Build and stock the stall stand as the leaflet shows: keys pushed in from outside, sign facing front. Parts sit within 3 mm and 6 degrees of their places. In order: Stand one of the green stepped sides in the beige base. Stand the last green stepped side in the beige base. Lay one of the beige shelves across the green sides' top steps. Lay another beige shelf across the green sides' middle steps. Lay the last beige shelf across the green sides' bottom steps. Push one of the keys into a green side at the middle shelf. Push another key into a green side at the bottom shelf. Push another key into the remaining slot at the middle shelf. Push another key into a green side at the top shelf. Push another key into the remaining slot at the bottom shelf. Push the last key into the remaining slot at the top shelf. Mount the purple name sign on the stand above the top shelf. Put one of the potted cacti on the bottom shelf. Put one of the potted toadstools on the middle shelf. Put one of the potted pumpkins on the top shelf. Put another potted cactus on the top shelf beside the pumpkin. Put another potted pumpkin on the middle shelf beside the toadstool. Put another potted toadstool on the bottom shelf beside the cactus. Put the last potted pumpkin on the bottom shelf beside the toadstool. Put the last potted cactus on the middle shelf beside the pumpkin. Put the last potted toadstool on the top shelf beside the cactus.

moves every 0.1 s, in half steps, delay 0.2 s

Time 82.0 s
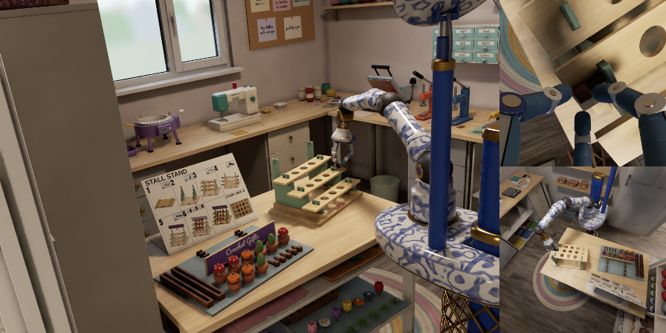C520 R583683741481598490404483520026t500479646i518510646m481510646e621610675

R519522534
R506526521
R500518513
R498508512
hold
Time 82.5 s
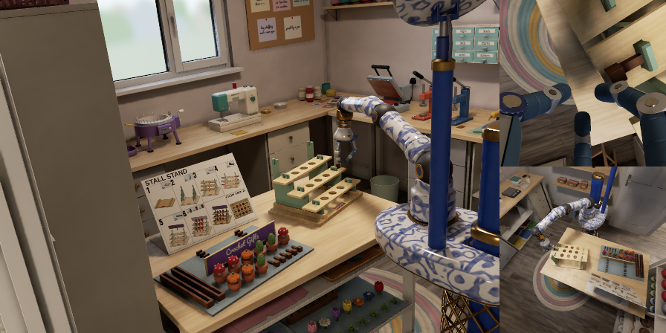C520 R589685749491599492402493520028t500478647i519511646m481511646e618621679

R497502510
hold
R496502505500500497500
R493504499498500496500
R486504491497500497500
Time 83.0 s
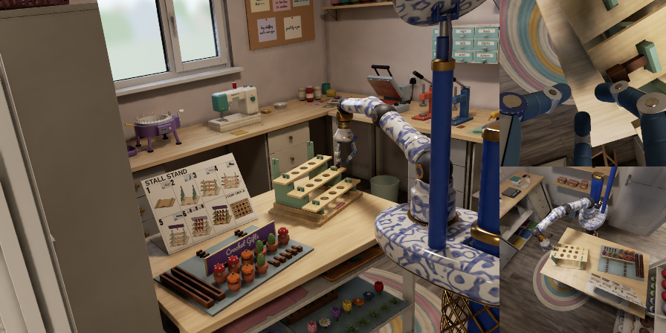C520 R589685749491599492402493520029t500478647i519511646m481511646e618621679

R482504488
R482502488
R482502491
R487502494
R490504500
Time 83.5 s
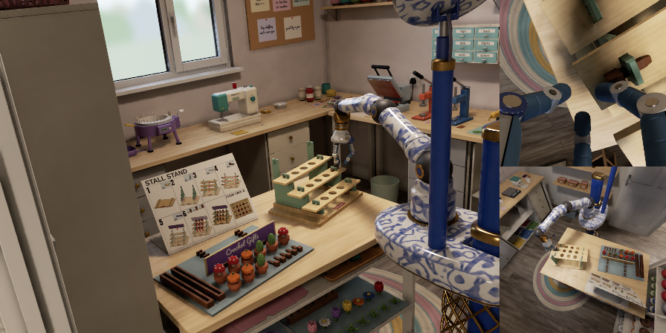C520 R586686744493599492402495520028t500478647i519511646m481511646e617615677

R495502503
hold
Ri501500501
R499504507
R501502508
R508484509500492500500
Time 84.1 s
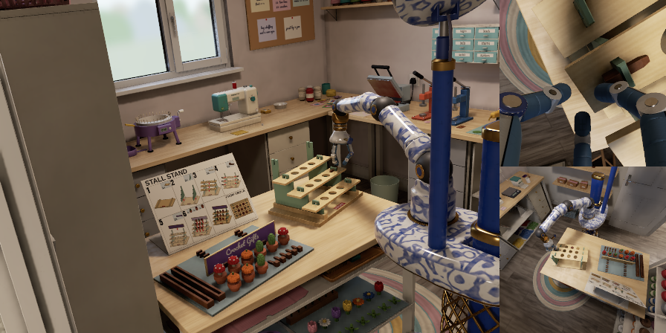C520 R584685743493599491402495520028t500478647i519511646m481511646e617613676

R511468506500482500500
R495462475497460503500
R472468439496440505500t500502500i498499500m501500500
R447480416499434504500t500504499i495497498m504498499
R433496408502436504500t500501500i498499500m501500500
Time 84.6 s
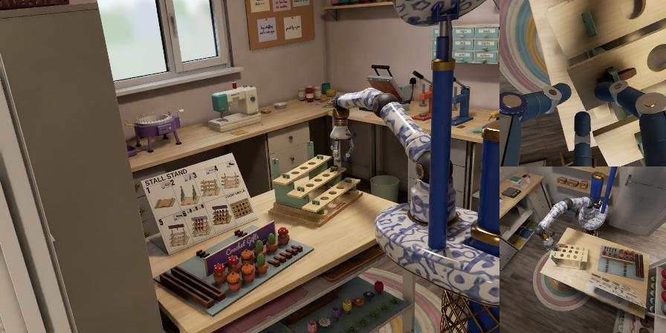C520 R584679739493599489400493499028t500478647i520511647m481511646e618609674

R430508405505442507500
R436510402505446509500
R439510397508448512500
R442512394511450512500
R445516394513454513500
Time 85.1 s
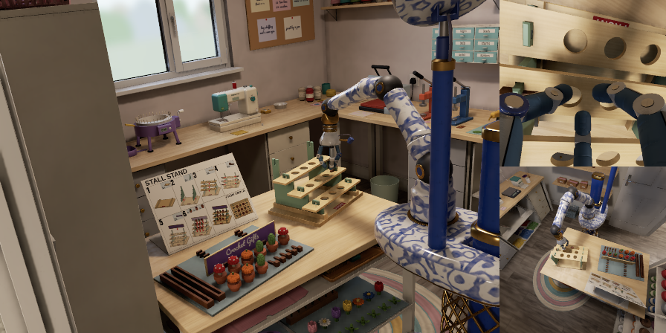C520 R569678715494599490413490451025t500480647i517510647m482510646e617590661

R447520393514454514500
R449524394518454512500
R451528396521454512500
R449534397521456512500
R451540399521456512500
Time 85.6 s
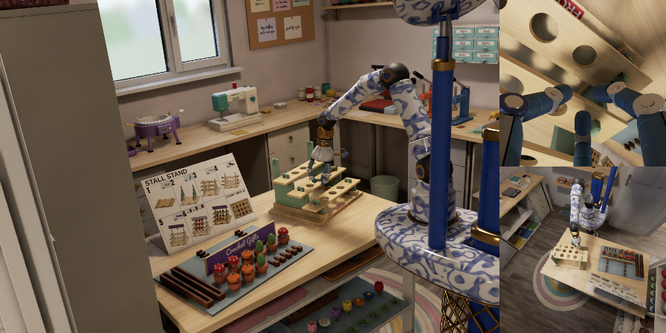C520 R553683684484599502448493415025t500479647i518510647m482511646e618577646

R452544397521454509500
R453544395519454508500
R454544398519454505500
R456542398517454501500
R455538397517452498500
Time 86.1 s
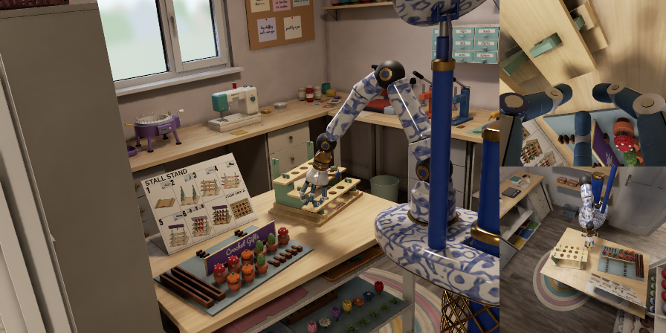C520 R539693656473595512487509401025t500479647i518510647m482511646e611573635

R453532395518450494500
R453522393518448487500
R450512393519448482500
R450504393520448478500
R452504397520450478500
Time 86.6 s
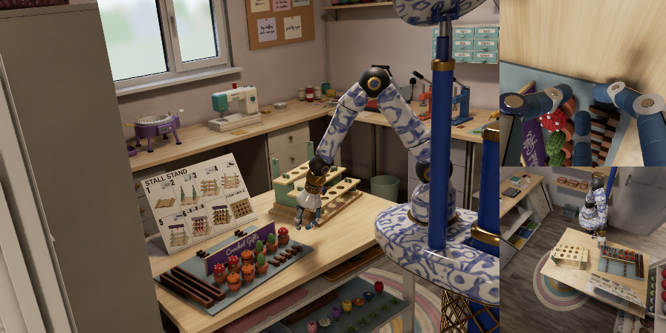C520 R527701627473595514534523409025t500479647i518510647m482511646e594575620

R465518425515464484500
R481534459508480491500
R491528485504492495500
hold
hold
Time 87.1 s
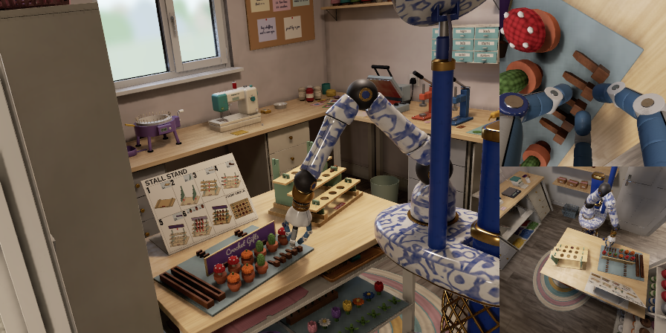C520 R518706607482596520564527428025t500479647i518510647m482511646e582581611

hold
R503518503494504498500
R504532501490508497500
R502534501
R502528501496504499500t500503500i497499500m502499500
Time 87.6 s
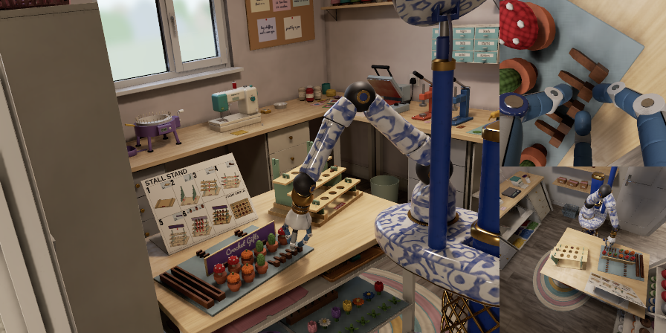C520 R518708607483597519563525427025t500479647i518510647m482511646e580583611

R502522504t500505500i498500501m502499501
R501520506t500505500i497499501
Rt500505500m503498501
Rt500501500i499499500m501500500
Rt500504498i495497497m505497497
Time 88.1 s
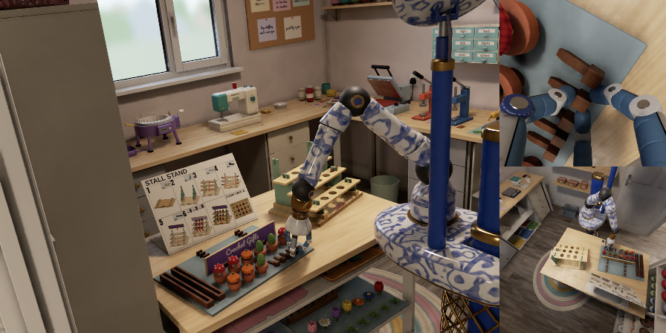C520 R518713606484597517562523425018t500483647i514508647m484509647e576587612

Rt500507496i491495495m509495495
R502498504t500509495i489494493m511494494
R504474508500506500500t500507496i491495495m509496495
R507450516498514499500t500503499i493498497m507497497
R522446536496536499500
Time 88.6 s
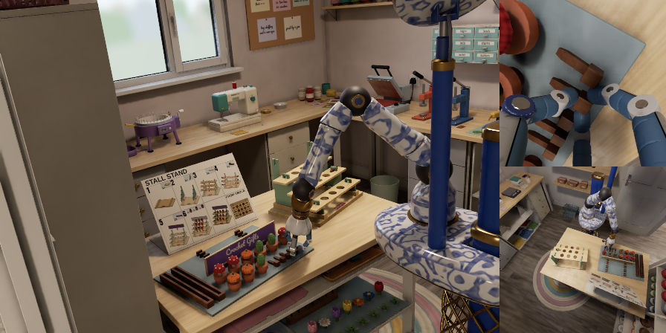C520 R519713606484597517561523424013t500487645i513506646m485507646e577586612

R533456560494558498500t500503499i491498496m509497496
R533468580494570498500t500504498i490498495m510497495
R525476593495572496500t500505498i489497495m511496495
R524476601495572496500
R525474603495572496500m512497495
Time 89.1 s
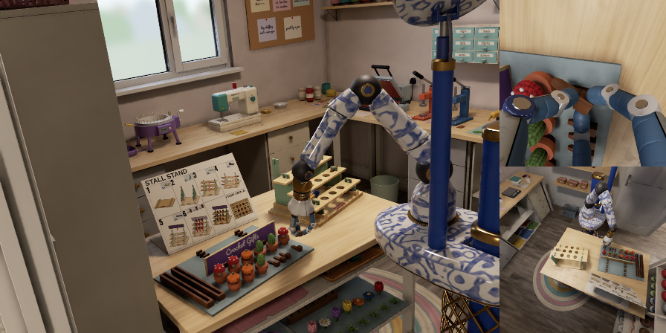C520 R525700620493598518523520405013t500487645i513506645m485507646e586579616

R527474604497574497500
R527474604497572497500i489498495
R530476606498570499500
R531482602498566499500
R527504578498546499500
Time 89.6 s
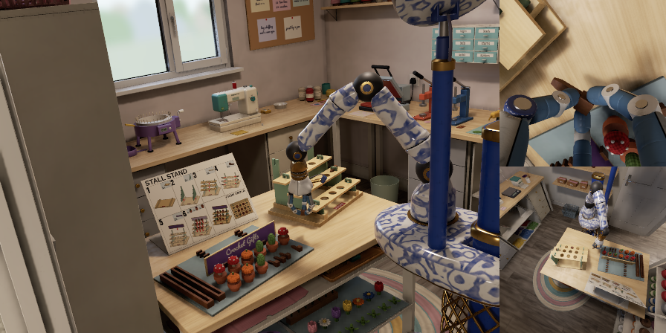C520 R532693646506599515459516410013t500488645i513506646m486508646e590579624

R520526552500522500500
R511524527500508500500t500500499i491499497m509498496
hold
Rm510498496
Rt500501500i491499496
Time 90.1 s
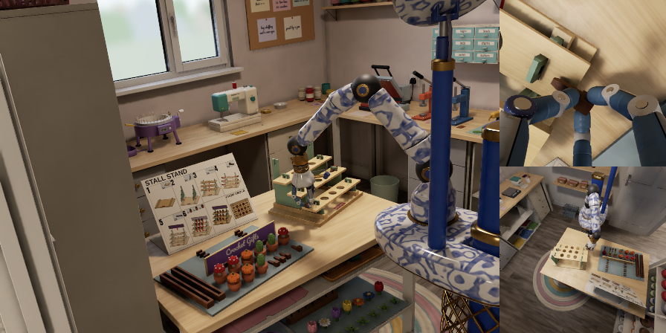C520 R537695661511599512435516426013t500487645i513507646m485508646e590582631

R500504503503500500500
R504510508509504505500t500501500
R507516513517510508500
R510514516i490499496
R510512513506502502500m511498495
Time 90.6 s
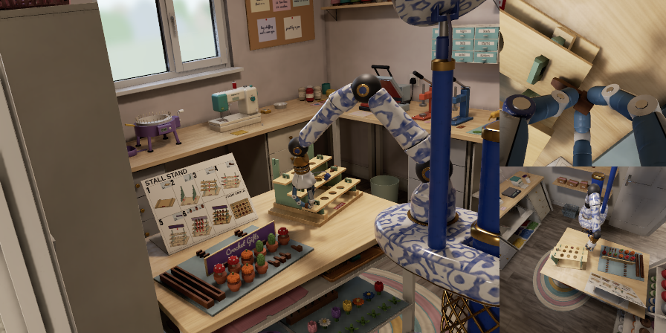C520 R537695661510598514434517427014t500487645i513507646m486508646e590581630

R510510513
R508506512501500498500
R509504515
R510504516503500497500t500501500i492499497m508499497
Rt500501500i497500499m503500499
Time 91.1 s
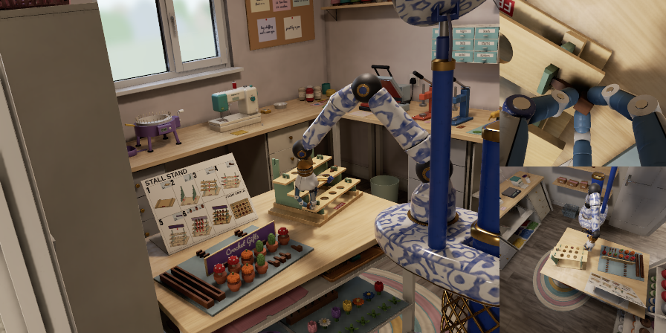C520 R540697664508598520431520431014t500487645i513507646m486508646e590581629

Rt500499500i501500500m499500500
Rt500498500i501501500m499501500
Rt500497500i502501500m499501500
Rm499501500
hold
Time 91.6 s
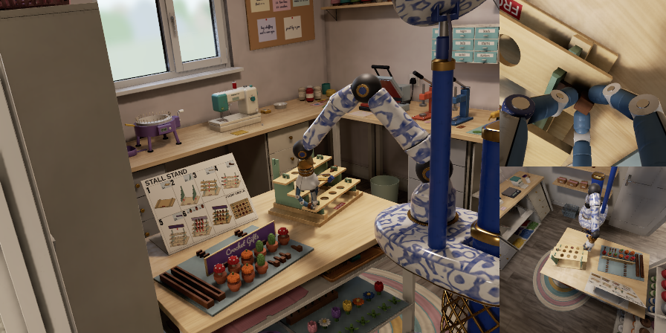C520 R541698666509597522431522431017t500485646i514507646m484508646e590581629

hold
Rt500496500i502502500m498501500
R499502502t500495501i504503500m498502500
R497500500t500495501m498502500
R499490502
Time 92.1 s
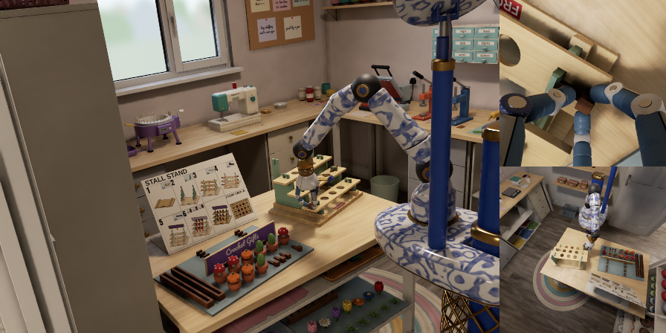C520 R541698666509597522431522431022t500482646i516509646m483509646e590581629

R497480500497500500500t500498500
R486478489486496501500
R470484476476490501500
R463498470480492499500
R468510469
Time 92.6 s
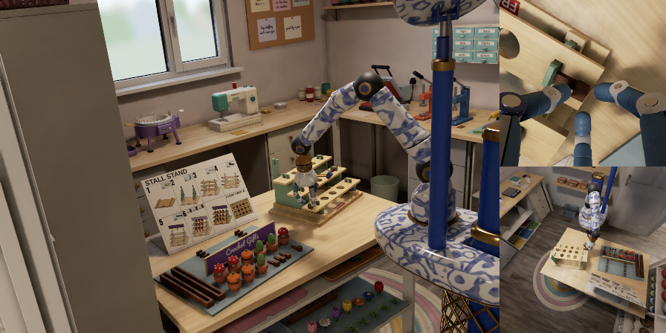C520 R540694664509598518432519429028t500478646i519511646m481511646e591580629

R481520479
R492524494
R500520503
hold
hold
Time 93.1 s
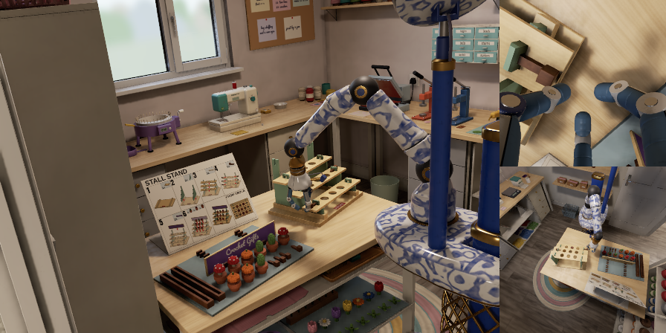C520 R533696657509599510434513426029t500478646i519511646m481511646e588583631

hold
R502502507499500502500
R506502512
R509504515
R511504514
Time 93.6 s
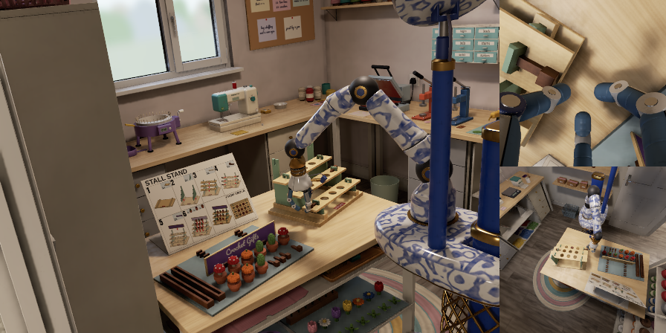C520 R533697658508599510434512426029t500478646i519511646m481511646e588583631

R513502516
R513502518
R513504518
R513504518
R511502514
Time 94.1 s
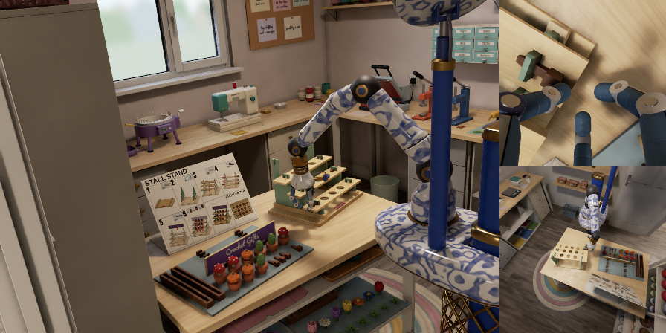C520 R536697661508599510434512426029t500478646i519511646m481511646e590583633

R508502512
hold
hold
hold
R490492484499496502500
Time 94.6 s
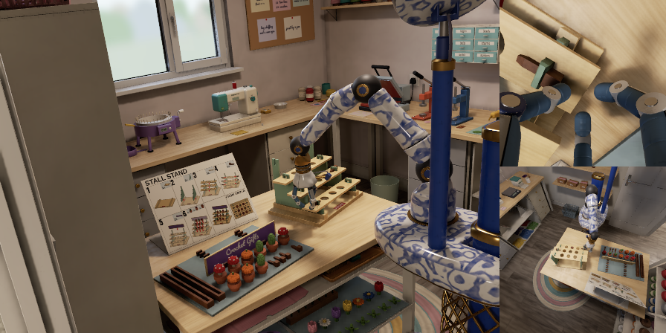C520 R538697664508599510434512426029t500478646i519511646m481511646e591582634

R479484462499488507500
R477498440502470517500
R478524428505454525500t500502500i498500500m501499500
R481542425507448529500t500502499i496498499m503498499
R482548424507446529500t500501500i499500500m501499500
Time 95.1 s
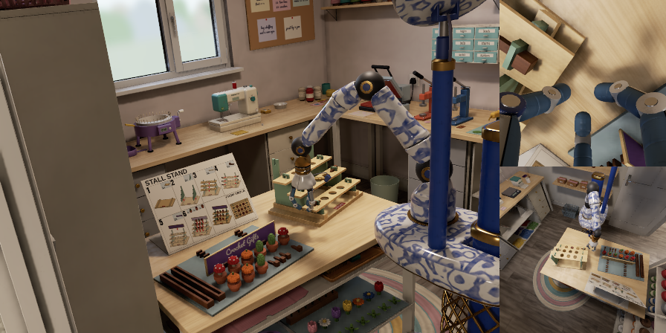C520 R534696654498599511445508417029t500478646i519511646m481511646e593580631

R484542415509442528500t500502499i498498499m503498499
R481532405510436523500t500505499i494497498m506497498
R473512396513432513500t500499500i499500500m501500500
R465496394519430502500t500502500i496498499m503498499
R449484394522432492500t500497502i504502502m496502502e469506426
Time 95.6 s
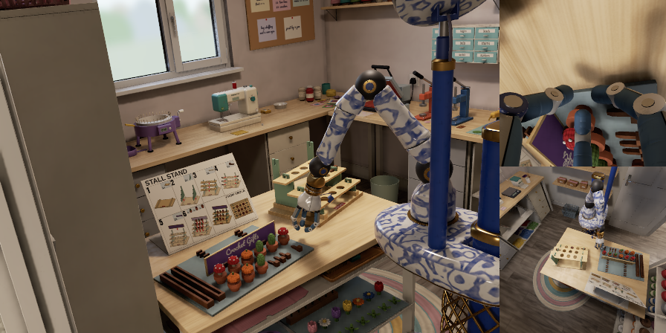C520 R528705630470595510495509401019t500482645i515508645m485508645e591577622

R436482397525436482500t500499501
R427486402529440474500
R428496411529446474500
R448518437521464481500
R474534466512480489500
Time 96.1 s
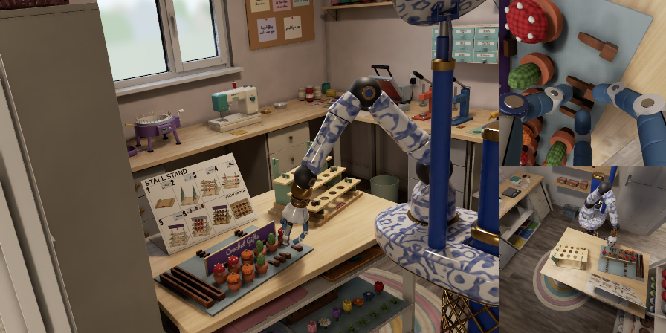C520 R512702603476596515553526419024t500480647i517510647m483510647e584579609

R490528490505492497500
hold
hold
hold
R499518504498500499500
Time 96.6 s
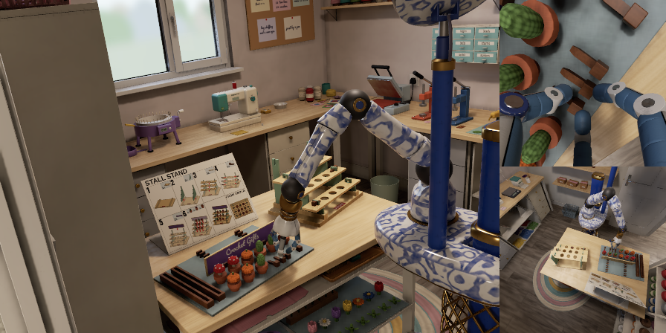C520 R507706596481596520566528430025t500480647i518510647m482510647e574587604

R499532504497500497500
R499534504
R502526504t500503500i497498500m503498500
R502522504t500505500i495497500m502499501
R500514503t500505500m504498501
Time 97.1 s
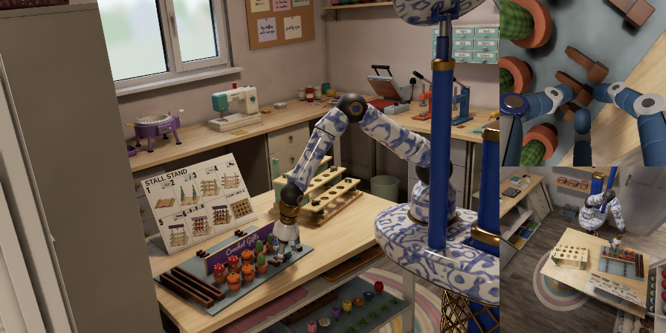C520 R507711596482596519566526429023t500480647i518510647m485508645e572590604

Rt500501500i498499500m501500500
Rt500502498i495498497m505498497
Rt500506497i491495495m509495495
Rt500508496i489494493m511494493
R502496504t500507497i490495494m510495495
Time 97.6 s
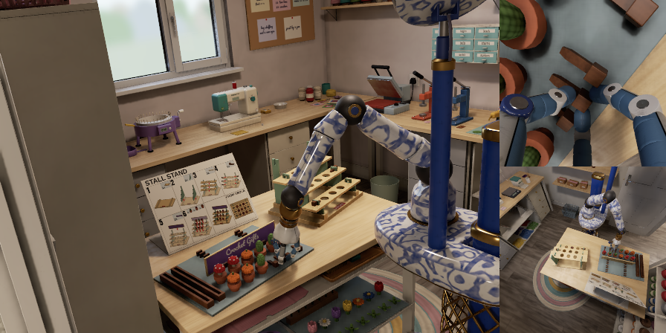C520 R507713596482596519566526429017t500484646i515508647m485508647e571591604

R504474508499506502500
R509446520497514500500t500502499i489498496m510498496
R522428546497534497500m511498495
R531426574495554496500
R529434598495566496500i489498495m511499495
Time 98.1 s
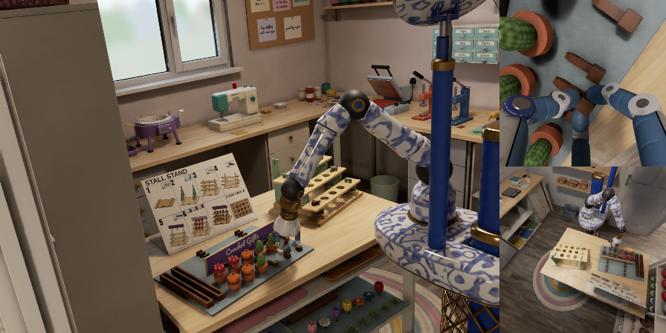C520 R508706598483597519560526424011t500488644i513505645m486505645e574588605

R523444611495568496500
R518454618497566497500m512499495
R516464621496564499500
R516470623496562499500i488499495
R517474625497562497500m512499495
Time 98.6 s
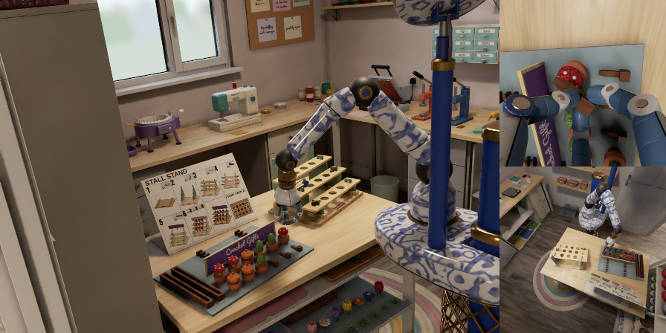C520 R515690624497598522509522403011t500488644i513505645m486505645e584580614

R522474623498562499500t500501500
R523472621498560499500i489499495m512500495
R524474620498558499500
R523482614500556500500
R522506590500538500500i488499495
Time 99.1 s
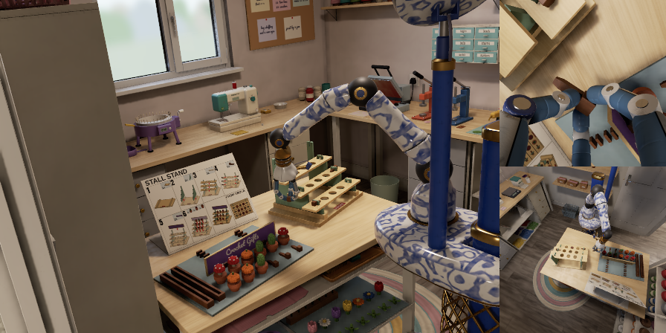C520 R520682656509598517455519413011t500488644i514506646m487506645e585582625

R519526559500518500500
R512524530t500500499
R504510511502502501500i488500495
Rt500499500
Rt500503499i490496495m509496496
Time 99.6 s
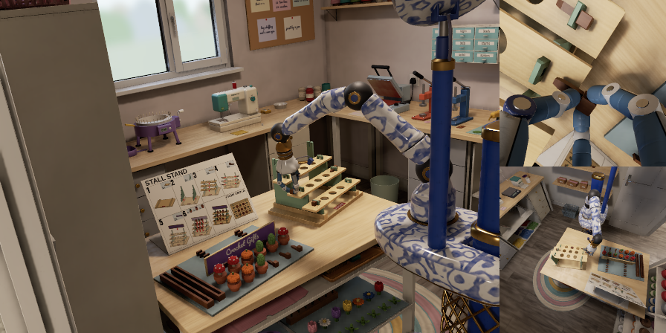C520 R525683672513598514435519426012t500488644i514506646m487506645e584587633

R501504506
R502510510505502507500
R506514515511502512500t500502499m510497495
R509514515510502510500
R509512515i490497495
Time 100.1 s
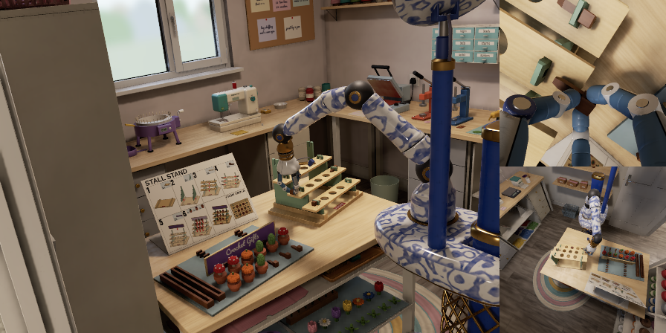C520 R525684674510598517434519427011t500489644i514505645m486505645e584587633

R509508515
R510504513501500498500m510498496
R508504512503500497500i490498496
R507504511i492498497m508498497
R505504509501500498500t500501500i497499499m503499499
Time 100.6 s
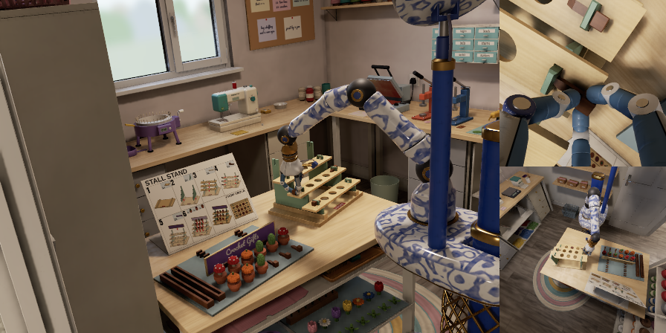C520 R527686676507598520433520429011t500489644i514505645m487505645e586585632

Rt500499500i501500500m499500500
Rt500498500
Rt500498500i501501500m499501500
hold
Rt500498500i501501499m498501499
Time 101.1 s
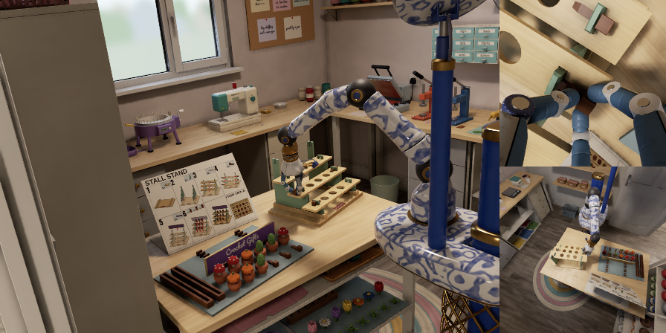C520 R528686678508597522433522429014t500487644i515506646m485506646e586585632

R497504500t500497500i503502499m496502499
R496502499
R497490500i502501500
R497480500497500500500t500497501i501502501m499501501
R484478487486498501500t500496501i501502501m500502501
